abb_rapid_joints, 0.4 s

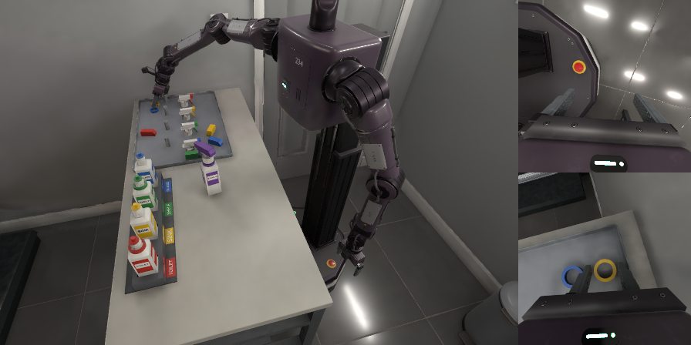R joints 78 71 -119 43 -26 21 -75, 497 -738 871, 45 -17 -88, -36 -93 0, 48. L joints -22 21 -58 34 8 -6 59, -58 280 446, -1 0 -100, 0 100 0, 110. Torso joints 780. Base. Camera 579 693 1625, -31 -65 -69, -90 43 0
T_ROB_R: MoveAbsJ [78.0,71.3,-119.5,43.5,-25.7,21.0,-75.3], vmax, fine, tool0;
T_ROB_R: g_MoveTo 48.4;
T_ROB_L: MoveAbsJ [-22.0,20.6,-57.8,34.1,7.6,-5.5,59.0], vmax, fine, tool0;
T_ROB_L: g_MoveTo 110.0;
Set_torso [780.4];
Set_base [0.0,0.0,0.0];

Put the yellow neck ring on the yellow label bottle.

T_ROB_R: MoveAbsJ [77.7,71.6,-119.2,43.8,-25.2,21.0,-75.1], vmax, fine, tool0;
T_ROB_R: g_MoveTo 11.4;
